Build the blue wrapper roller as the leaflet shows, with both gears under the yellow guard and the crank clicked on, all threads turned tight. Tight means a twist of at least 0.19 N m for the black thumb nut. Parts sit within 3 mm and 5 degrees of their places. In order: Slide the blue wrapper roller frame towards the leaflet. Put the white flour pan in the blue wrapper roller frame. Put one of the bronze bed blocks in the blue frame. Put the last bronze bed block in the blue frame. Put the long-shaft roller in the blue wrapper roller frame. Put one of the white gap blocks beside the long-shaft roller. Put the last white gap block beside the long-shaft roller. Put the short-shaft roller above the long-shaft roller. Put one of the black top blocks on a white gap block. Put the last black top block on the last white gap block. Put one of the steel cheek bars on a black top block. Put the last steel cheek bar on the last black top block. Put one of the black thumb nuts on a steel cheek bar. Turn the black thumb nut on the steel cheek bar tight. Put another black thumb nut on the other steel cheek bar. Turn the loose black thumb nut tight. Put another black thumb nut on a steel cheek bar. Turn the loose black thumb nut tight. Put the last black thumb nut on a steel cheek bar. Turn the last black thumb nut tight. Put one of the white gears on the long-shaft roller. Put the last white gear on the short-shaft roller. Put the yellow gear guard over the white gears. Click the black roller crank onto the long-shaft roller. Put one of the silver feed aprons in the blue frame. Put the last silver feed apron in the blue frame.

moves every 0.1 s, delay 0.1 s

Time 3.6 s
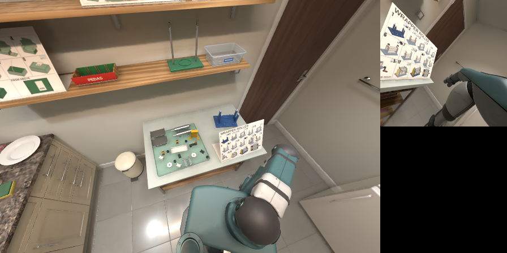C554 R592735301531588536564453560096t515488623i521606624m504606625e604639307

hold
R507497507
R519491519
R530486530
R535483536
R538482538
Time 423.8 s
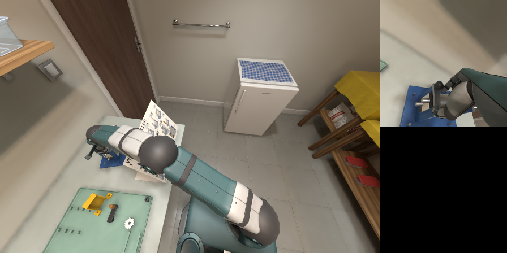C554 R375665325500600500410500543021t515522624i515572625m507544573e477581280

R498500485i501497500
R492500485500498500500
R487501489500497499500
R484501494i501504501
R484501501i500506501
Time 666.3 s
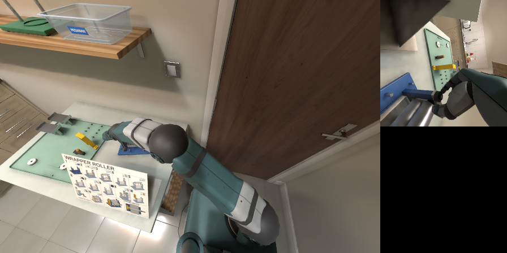C554 R388666348496584554400500492019t515523624i515571626m506543574e484576285

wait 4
R500499500
R500499499
hold
hold
hold
Rt500505500i500493500
hold
Rt500505500i500493500
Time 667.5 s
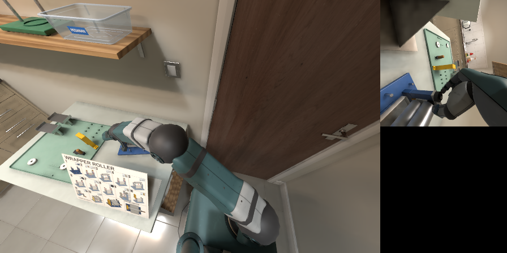C554 R387666347496584554400500492018t515524624i515570626m506543574e484576285

Rt500505500i500497500
Rt500504500
Rt500502499i501493498
Rt501507498i502487497m500500498
Rm500500497
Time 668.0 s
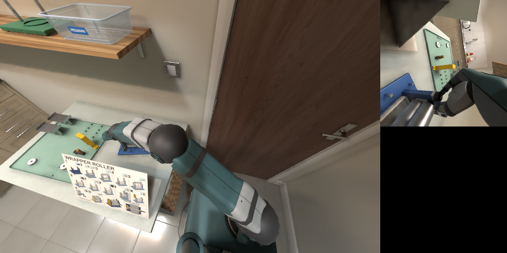C554 R387666347496584554400500492009t515530624i515566626m506543574e484576285

R501499500497502500500t501509497i502486496m500500497
R500499500492506499500t501512496i502483494m500500497
R500498502484514500500t501513496i502482494m500500497
R500498503476524502500t502514496i503481494m500500497
R501498504471533506500t502517494i504479492m500500497
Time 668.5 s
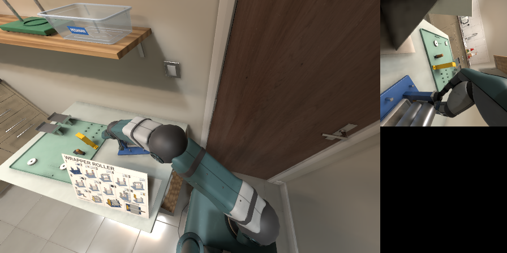C554 R387666347501589545400500502007t515531624i515563626m507544570e483577286

R502498505469540510500m500500497
R503498504473539511500t502516495m500500497
R503499502480531510500i502480493m500500497
R502500500488519507500
R501499499495509504500i503480493m500501498
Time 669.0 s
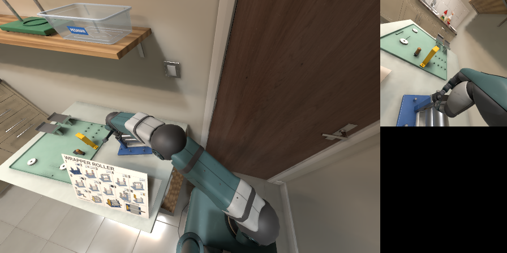C554 R388666348498600497419500559006t515532623i516562626m507544565e483581289

hold
hold
Rt502512497i502486496
Rt501504499i501495499
R500500498t500499500i500501500
R500500498500499500500t500497500i500503500
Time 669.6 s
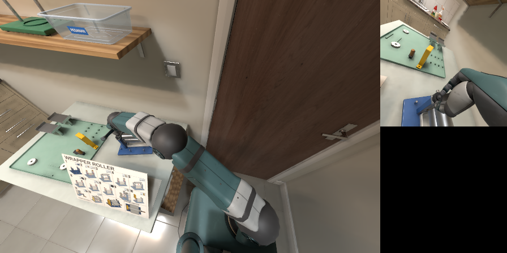C554 R388666348494600493424500565007t515531624i515563626m507545563e483581290

Rt500495500i500504500
R500500499501498499500t500492500i500506499m500498504
R499499499504493497500t501494500i500506499m500498505
R499499499509485494500t501497501i500503500m500499507
R498500497517474491500m500500506
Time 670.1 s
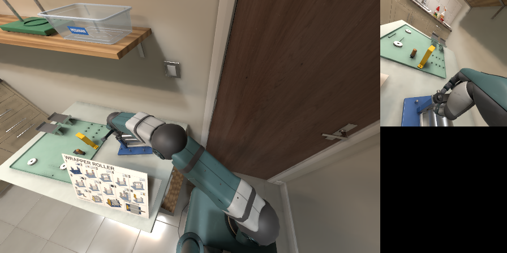C554 R388666348497600496421500562017t515524624i515570625m507543567e483581290

R498501495524464489500i500499500m500501505
R500501494529461490500m500500502
R501501494531464493500m499501502
R501501495526473497500
R501501497518483499500
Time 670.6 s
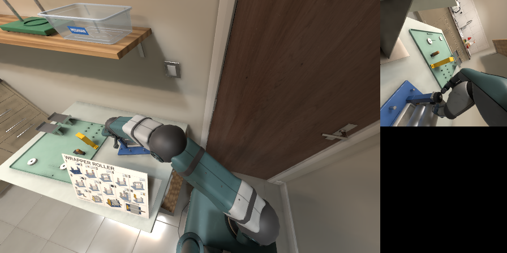C554 R387666347503592539400499508018t515523625i515570625m507543573e483578286

R501501499509492500500m500500501
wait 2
R500500500500500500500
hold
Rt500506500i500495500
hold
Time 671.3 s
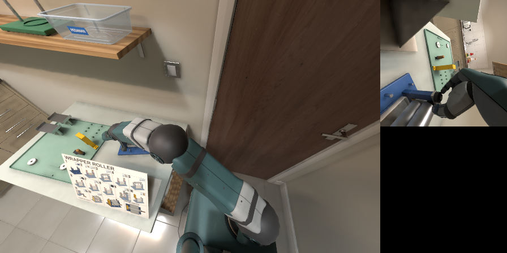C554 R387666347496584554400500492018t515523625i515571625m506543574e484576285

Rt500506500i500495500
Rt500505500i500495500
Ri500495500
Rt500508498i501492498
Rt502522492i504478492m500500497
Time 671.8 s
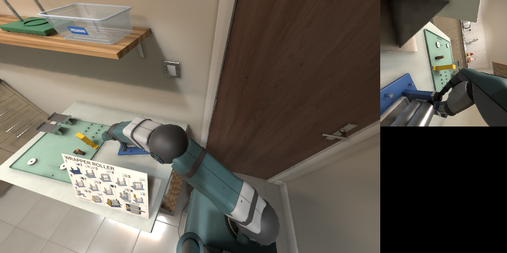C554 R387666347496584554400500492009t515530625i515565626m506543574e484576285

R501500500t503530487i505471487
R501500500499501500500t503525490i504475490m500500497
R500500501495504500500m500500497
R500500502489510500500m500500497
R500501504480519501500t506517493i501474489m500500497
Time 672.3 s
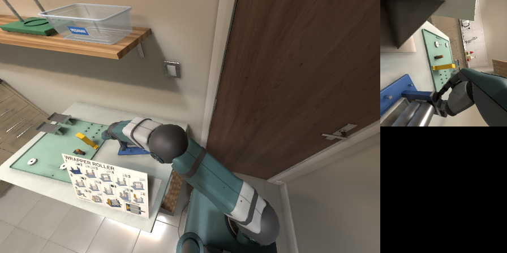C554 R387665348498586550400500496001t512537622i518564625m506544570e483576285

R500501505473529503500
R502503504469537507500t507516494i497477490m500500497
R505502502470541510500t509520491i489479489m500500497
R505501502476535511500t512521489i491474486m500500497
R505502502484526509500t513518491m500500497
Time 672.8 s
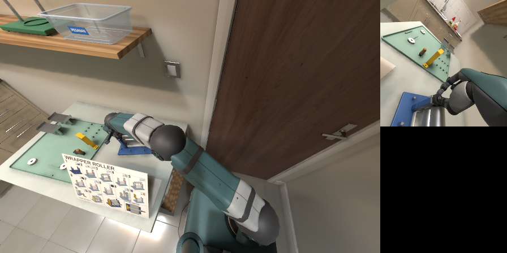C554 R387665348501600504414499551000t505545619i519561625m506544566e483581289

R505502500492514505500t512513495i502476490m500501498
Rt504479509i498507503m500500510
hold
R503504497499500499500t504481507i498506502
Rt505484505i498504501m500500502
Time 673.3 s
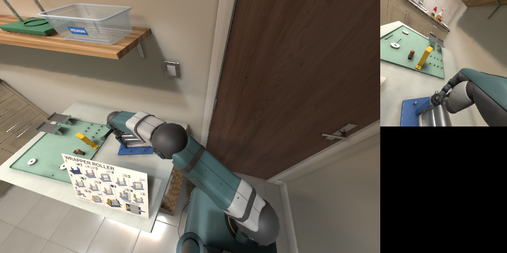C554 R387665349494600494424499565000t511544621i517559625m506543573e483581290

Rt505485504m500500501
R500501500500500500500t506484504i499502500
R500501500t506483504i500501500
Rt504485503i500500499
Rt499500500i500499500
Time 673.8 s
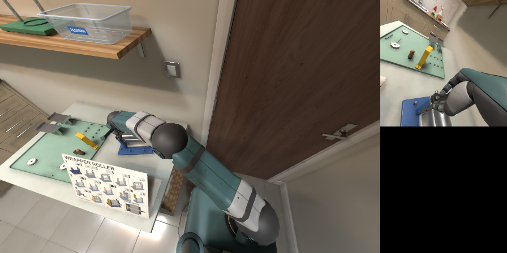C554 R388665349494600494424499565011t518527625i515562626m506544575e483580290

Rt497506499
Rt497498499i499509500
Rt499496499i500511499
hold
Ri500503500
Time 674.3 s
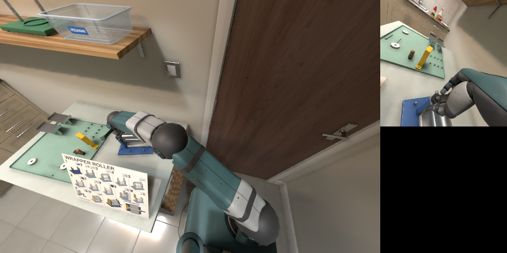C554 R388665349494600494424499565017t515525625i515570625m506544575e483580290

R500500500501499500500t500499500
R500500499504495499500
R500500498507490498500
R499500498510487497500i500499500
R499501497511485496500
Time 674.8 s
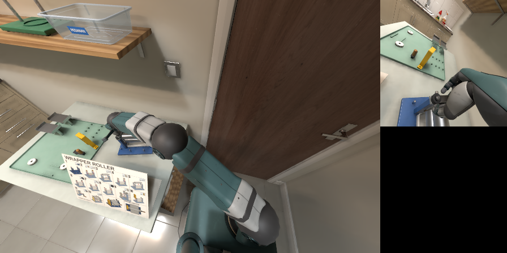C554 R388665348496600500418497558019t515523624i515571625m506543575e483580289

R500501497511485496500
R500501497511486496500
R500501498512486497500
R500501498512486497500
R500501497512486496500
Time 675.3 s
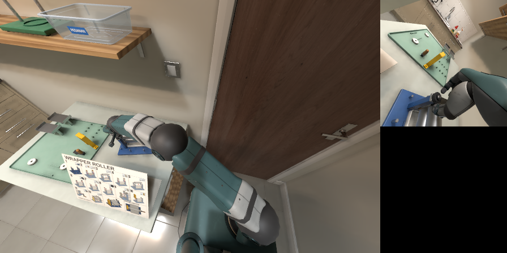C554 R387665348500598521406493533019t515523624i515571625m506543575e483578288

R500501497512486496500
R500501497512486496500
R500502497512486496500
R500502497513486496500
R501502498512487496500
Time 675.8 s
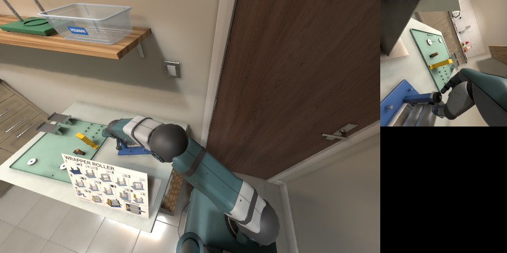C554 R387666347499591542400495507019t515523624i515571625m506543575e484577286

R501501498511489497500
R501501498508492498500
R500500499504496499500
hold
hold
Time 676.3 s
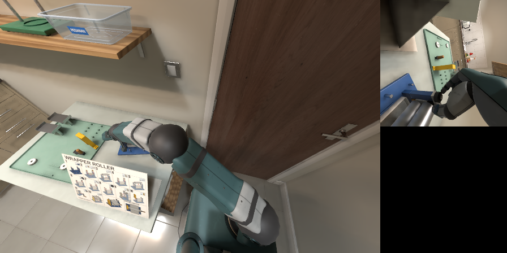C554 R387666347495584554400500492019t515523624i515571625m506543575e484575285

R501500500500500500500
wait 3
Rt500505500i500492500
Ri500491500
Rt500505500i500495500
Rt500505500i500501500
Rt500504500
